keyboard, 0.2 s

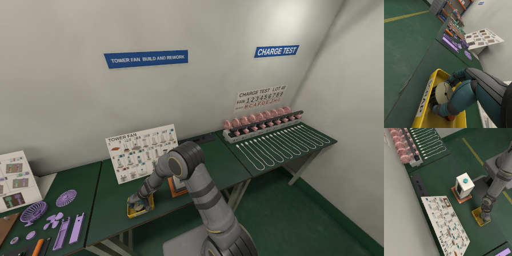R -285 741 296, 0 100 0, -100 0 -1, 46, tips 13 6 105, 21 64 105, 6 64 105. Base. Camera 776, 0 60 80, 100 0 0

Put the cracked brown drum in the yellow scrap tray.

> z5 thumb 0 -2 0 index 0 3 0 middle 0 3 0
